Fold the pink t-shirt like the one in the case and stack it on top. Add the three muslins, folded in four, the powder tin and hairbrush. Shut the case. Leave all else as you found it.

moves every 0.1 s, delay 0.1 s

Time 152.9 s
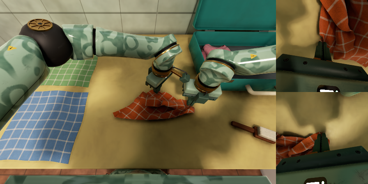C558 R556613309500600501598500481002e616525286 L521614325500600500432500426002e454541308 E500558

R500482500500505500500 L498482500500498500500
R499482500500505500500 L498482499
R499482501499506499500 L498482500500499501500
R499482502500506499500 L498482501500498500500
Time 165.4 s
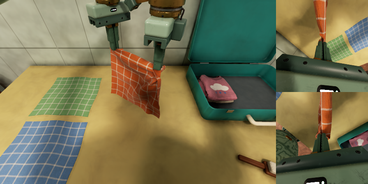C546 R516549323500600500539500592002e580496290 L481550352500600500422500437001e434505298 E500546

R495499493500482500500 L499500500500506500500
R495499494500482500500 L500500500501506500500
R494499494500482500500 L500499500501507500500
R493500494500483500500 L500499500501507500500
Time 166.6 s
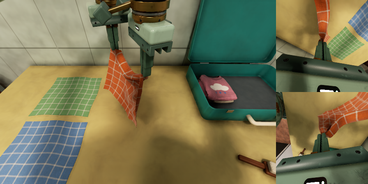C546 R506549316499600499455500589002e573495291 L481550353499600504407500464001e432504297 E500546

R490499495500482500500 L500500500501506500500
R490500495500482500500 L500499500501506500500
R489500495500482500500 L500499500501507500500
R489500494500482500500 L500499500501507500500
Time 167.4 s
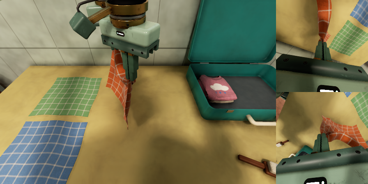C546 R497549312500600500416501555002e566495292 L481550353500600507402501481002e431504297 E500546

R487500492500482501500 L501499500501507501500
R487500491500483500500 L501500500502507501500
R486500490500485500500 L499500500502505500500
R484500489500487500500 L497500500501504500500
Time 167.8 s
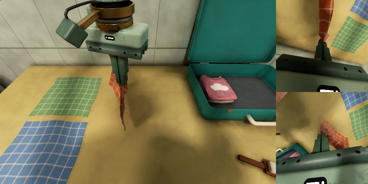C546 R491549309500600500405500530002e561495292 L481550354499600509400500491002e431504297 E500546

R482501486500488500500 L497501500500504500500
R481501484500489500500 L497501501501504500500
R480502483500489500500 L496501501501504500500
R481502483500489501500 L495502500501504500500
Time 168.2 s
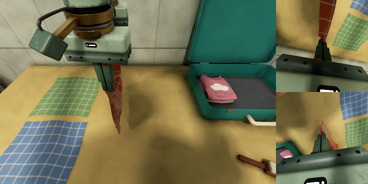C546 R482550302501600500400501509002e552495292 L479551354500599510400500498002e429504297 E500546

R488501489500493501500 L497501500
hold
L501499500500500501500
L500500499
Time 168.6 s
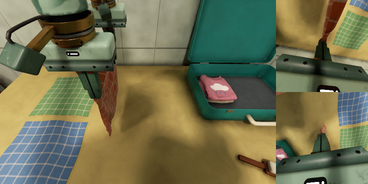C546 R478551299500600500400500501002e550495291 L478552355501599511400500501002e428505297 E500546

hold
hold
hold
hold
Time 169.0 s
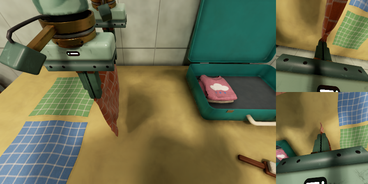C546 R478551299500600500400500501002e550495291 L478552354500599511400500501002e428505297 E500546

hold
hold
hold
hold
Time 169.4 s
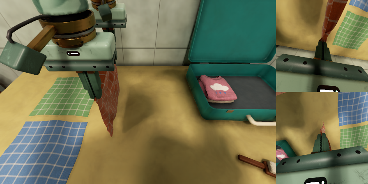C546 R478551299500600500400500501002e550495291 L478552354500599511400500501002e428505297 E500546

hold
hold
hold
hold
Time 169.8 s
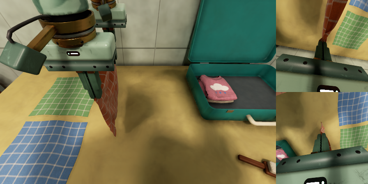C546 R478551299500600500400500501002e550495291 L478552354500599511400500501002e428505297 E500546

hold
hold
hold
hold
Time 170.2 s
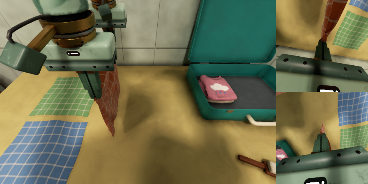C546 R478551299500600500400500501002e550495291 L478552354500599511400500501002e428505297 E500546

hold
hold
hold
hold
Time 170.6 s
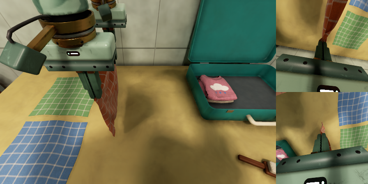C546 R478551299500600500400500501002e550495291 L478552354500599511400500501002e428505297 E500546

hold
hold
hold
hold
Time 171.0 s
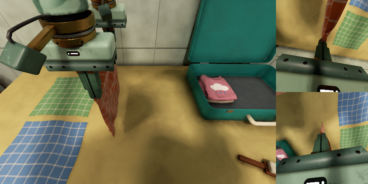C546 R478551299500600500400500501002e550495291 L478552354500599511400500501002e428505297 E500546

R494501497 L495501501
R489503494 L489503503
R489505494 L489504503
R493506495 L493505503
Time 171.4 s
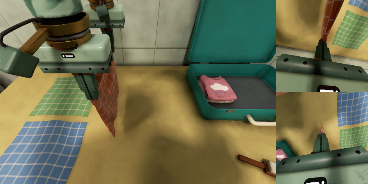C546 R476551298500600500400500501002e547496291 L476552355500599510400500501002e427505297 E500546

R498506496 L497506502
R500507496 L500507502
R504509497499499501500 L504508502501500501500
R509511497 L509510501
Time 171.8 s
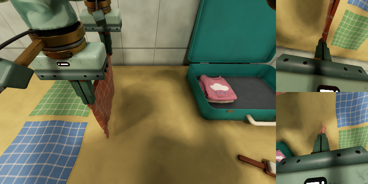C546 R474555297500600501400500501002e547498292 L474556355499600509400499501001e426507298 E500546

R514512497499500501500 L513512501501500501500
R515513496499500502500 L515512501501500502500
R515513497 L515512502
R515512497499500501500 L515512502502500501500
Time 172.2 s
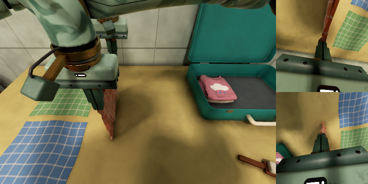C546 R479560297497600501400497501002e554501295 L480562355497600509400497501001e431510300 E500546

R514512497499500501500e514503503 L514512501
R514512496 L514511501501501501500
R514512496499499501500 L514511501501501501500
R515513497 L514512502502500501500
